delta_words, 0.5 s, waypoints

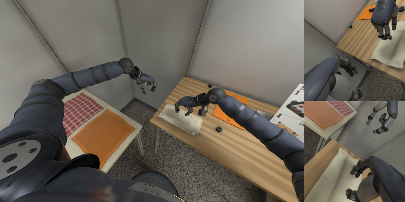R 185 510 357, 0 100 1, -81 -1 58, 36, tips 15 21 124, 24 72 125, 6 73 125, -10 40 66, -21 39 60. L -20 439 468, 0 100 0, -88 0 -48, 36, tips 15 -21 124, 24 -72 126, 6 -73 125, -10 -40 66, -21 -39 59. Base. Head 20 49. Camera 573, 0 75 66, 100 0 0

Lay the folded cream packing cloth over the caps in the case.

R left 3 down 47 near 4 tipnear 1 ccw 3 close 1t500500500i500500500m500500500r500500499l500500500 L near 1 close 1t500500500i500500500m500501500r500500500l500500500 B500500500
